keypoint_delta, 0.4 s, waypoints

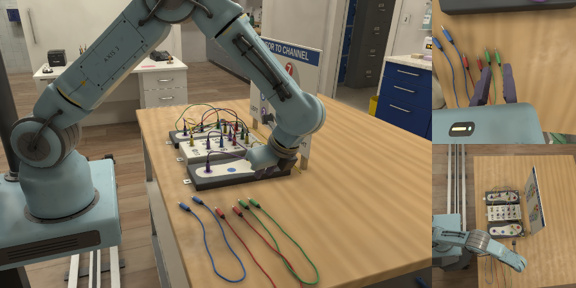R 124 379 689, -22 89 41, 88 0 48, 23. Base. Camera 480, 0 41 91, 100 0 0

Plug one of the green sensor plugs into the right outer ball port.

R509557467480478527478478530 B500500500
